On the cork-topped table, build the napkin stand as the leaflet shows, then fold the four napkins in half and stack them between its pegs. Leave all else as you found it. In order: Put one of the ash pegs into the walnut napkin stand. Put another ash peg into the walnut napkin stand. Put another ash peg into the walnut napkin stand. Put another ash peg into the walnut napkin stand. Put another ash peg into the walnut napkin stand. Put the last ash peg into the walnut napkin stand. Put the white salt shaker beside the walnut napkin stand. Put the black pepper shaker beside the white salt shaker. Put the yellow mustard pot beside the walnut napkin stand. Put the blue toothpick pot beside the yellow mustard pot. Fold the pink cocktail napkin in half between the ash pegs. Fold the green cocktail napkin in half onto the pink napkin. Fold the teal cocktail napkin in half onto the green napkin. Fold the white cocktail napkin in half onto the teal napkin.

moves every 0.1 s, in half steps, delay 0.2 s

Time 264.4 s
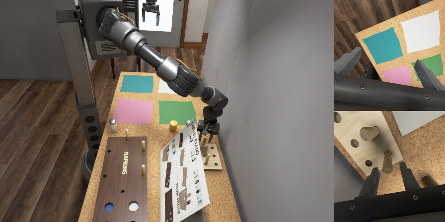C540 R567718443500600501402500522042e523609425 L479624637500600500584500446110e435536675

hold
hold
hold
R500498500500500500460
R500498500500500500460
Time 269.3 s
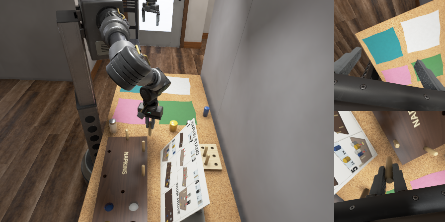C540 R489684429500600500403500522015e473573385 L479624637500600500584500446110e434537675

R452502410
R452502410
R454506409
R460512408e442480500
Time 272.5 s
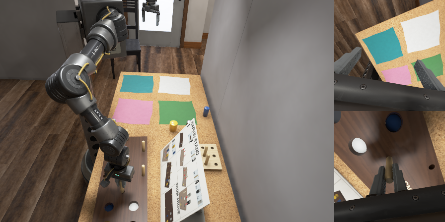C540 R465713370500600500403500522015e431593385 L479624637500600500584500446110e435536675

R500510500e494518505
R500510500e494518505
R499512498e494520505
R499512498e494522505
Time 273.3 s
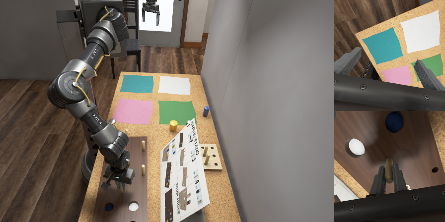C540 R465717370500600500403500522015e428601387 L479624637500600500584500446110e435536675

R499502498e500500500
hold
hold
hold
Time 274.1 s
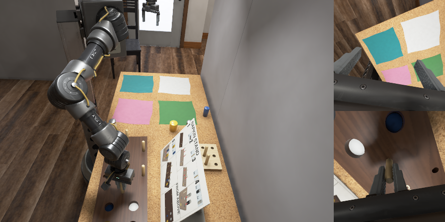C540 R465717370500600500403500522015e428601387 L479624637500600500584500446110e435536675

hold
hold
hold
hold
hold
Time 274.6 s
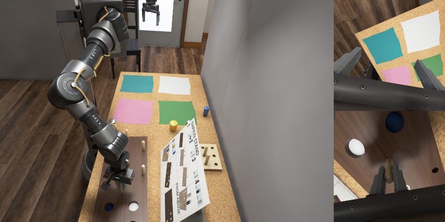C540 R465717370500600500403500522015e428601387 L479624637500600500584500446110e435536675

R500500500
hold
hold
hold
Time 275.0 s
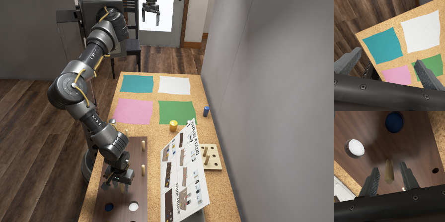C540 R465717370500600500403500522042e428601387 L479624637500600500584500446110e435536675

R500492500
R500484500e487498502
R500466500e477490503
R500452500e474478502
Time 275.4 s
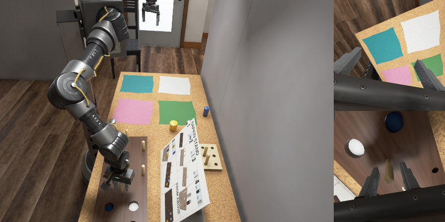C540 R465716370500600500403500522042e428601387 L479624637500600500584500446110e435536675

R499434503e479456497
R501426511e480448497
R509436531e485448497
R516456554e494462496
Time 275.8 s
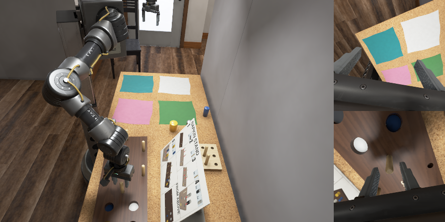C540 R465706370500600500403500522042e422594387 L479624637500600500584500446110e435536675

R522476574
R526486586
R527490592
R525490593
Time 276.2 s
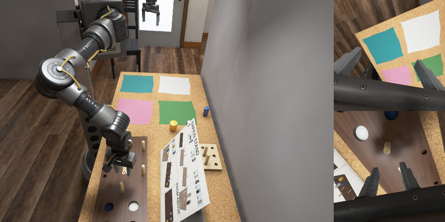C540 R468698381500600500403500522042e422589386 L479624637500600500584500446110e434536675

R525490593
R527490592e535514494
R528490591e543516492
R528490591e556518492
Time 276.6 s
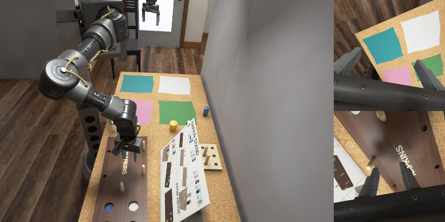C540 R473696396500600500403500522042e425589386 L479624637500600500584500446110e434536675

R534494588e576518491
R540496587e597516491
R546498586e619512496
R546498582500500500500e646488500
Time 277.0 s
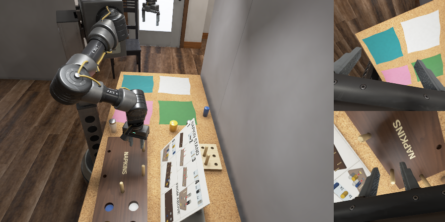C540 R480695415500600500403500522042e440594383 L479624637500600500584500446110e434536675

R544498574e680450510
R538500570e685444525
R538502575e677462544
R543500579e659484561
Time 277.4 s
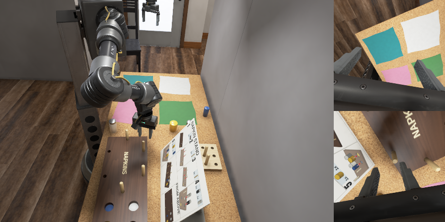C540 R488694430500600499403500522042e473587385 L479624637500600500584500446110e434536675

R544498583e646500571
R543500586e628514574
R545500585e605524574
R548500586e593528576
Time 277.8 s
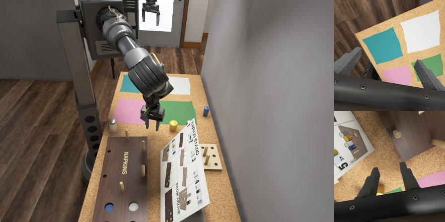C540 R497694445500600500403500522042e501587397 L479624637500600500584500446110e434536675

R552500577e576524569
R562500565e557522559
R574498548e541510544
R583498536e534498536
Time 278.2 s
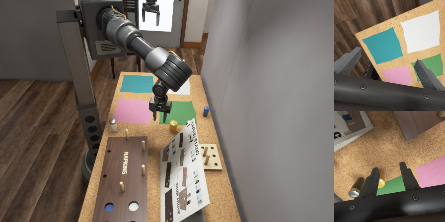C540 R506695460500600500403500522042e517591410 L479624637500600500584500446110e435536675

R589500529
R591500525
R591500525
R594498526
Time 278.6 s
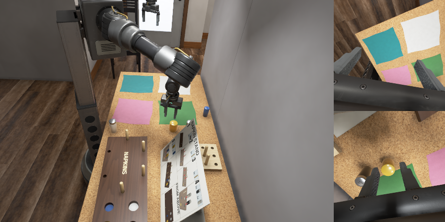C540 R522695467500600500403500522042e523591417 L479624637500600500584500446110e434536675

R594500526
R591500525e530496545
R590508517e529494544
R588518505
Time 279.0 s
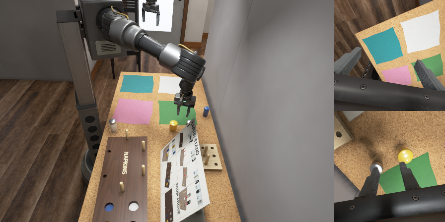C540 R540695472500600500403500522042e529590425 L479624637500600500584500446110e434536675

R586528492
R583534482
R579540475
R572542466
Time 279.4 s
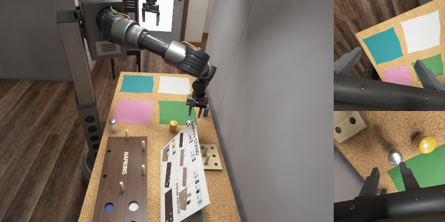C540 R557698473500600500403500522042e533592432 L479624637500600500584500446110e434537675

R554542452
R537542436
R521544422
R516544416
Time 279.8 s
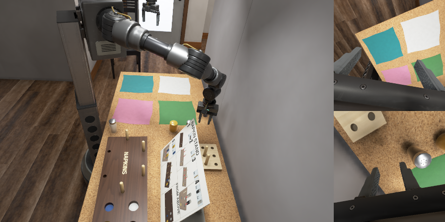C540 R570706465499600500403499522042e534597435 L479624637500600500584500446110e434537675

R508540415e485520483
R499532413e484514477
R490524413e480506470
R482516411
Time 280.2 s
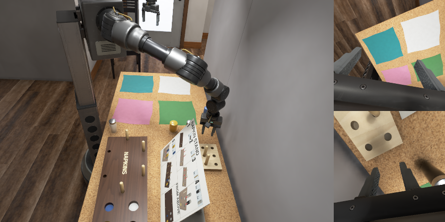C540 R572714449500600500403500522042e531601432 L479624637500600500584500446110e434536675

R479508419
R480504429
R487502448
R492500466
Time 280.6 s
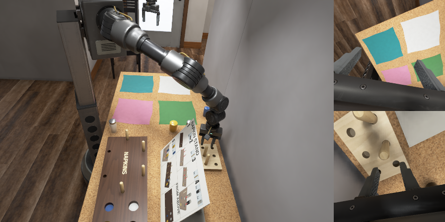C540 R569717433500600500403500522042e526602425 L479624637500600500584500446110e435536675

R497498481
R498498492
hold
hold
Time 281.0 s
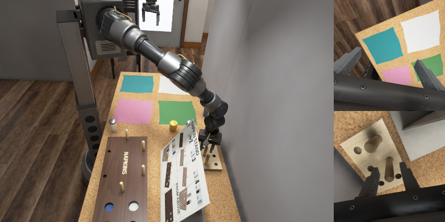C540 R567717427500600500403500522042e525601423 L479624637500600500584500446110e435536675

hold
R500500500500500500460
R500500500500500500460
R500500500500500500460
R500500500500500500472
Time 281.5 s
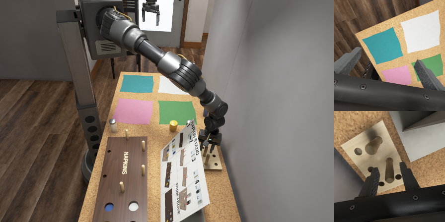C540 R567717427500600500403500522035e525601423 L479624637500600500584500446110e435536675

hold
hold
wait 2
R500492500
R500482500
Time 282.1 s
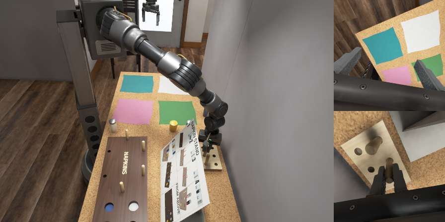C540 R567717427500600500403500522015e525601423 L479624637500600500584500446110e435536675

R498466501
R498452505
R506448521
R514454545
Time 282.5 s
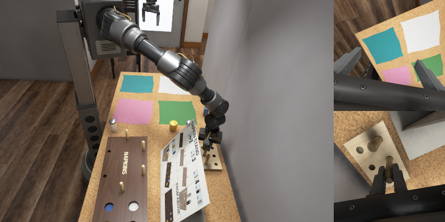C540 R567712427500600500403500522015e524597420 L479624637500600500584500446110e435536675

R518470571
R522482588
R519484596
R514478594e529486544
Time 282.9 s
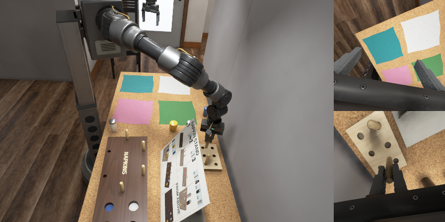C540 R570705436500600500403500522015e525594421 L479624637500600500584500446110e435536675

R501464589
R490452586
R484446582
R481448582
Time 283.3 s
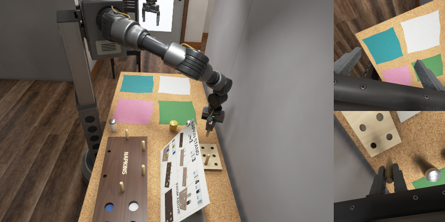C540 R572699456500600500403500522015e531591429 L479624637500600500584500446110e435536675

R469452572
R454458559
R429468541
R414474526e487486475
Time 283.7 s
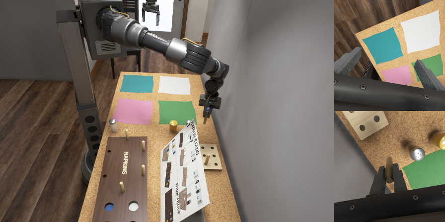C540 R566690470500600500403500522015e533587431 L479624637500600500584500446110e435536675

R403478516e486484473
R402482510e485492474
R402488498e480498470
R405490485
